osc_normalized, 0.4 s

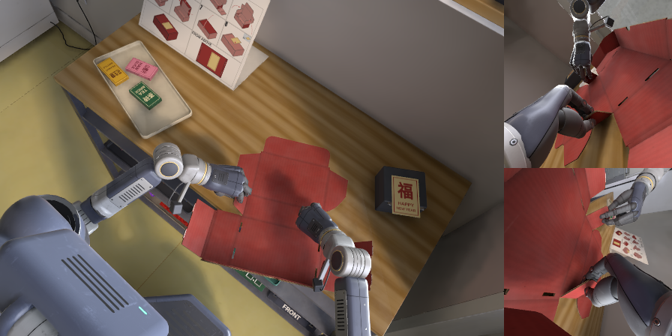R 558 -107 860, 62 6 -78, -12 99 -2, 0, tips 8 41 122, 22 46 123, 4 57 126, -10 43 56, -22 42 51. L 465 84 872, 29 -22 -93, -44 84 -34, 0, tips 15 -37 124, 25 -49 125, 5 -49 125, -10 -40 63, -21 -39 56. Base. Camera 121 -151 1889, 38 23 -89, 65 -76 8

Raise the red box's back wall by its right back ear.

[0.135, 0.002, 0.040, -0.049, 0.247, -0.049, 1.00, 0.000, 0.000, 0.000, 0.000, 0.000, 0.000, 0.000, 0.000, 0.000, 0.000, 0.000, 0.000, 0.000, 0.000, 0.000, 0.297, 0.089, 0.015, 0.152, 0.073, -0.223, 1.00, 0.000, 0.000, 0.000, 0.000, 0.000, 0.000, 0.000, 0.000, 0.000, 0.001, 0.000, -0.016, -0.003, 0.001, -0.010, 0.000, 0.000, 0.000]
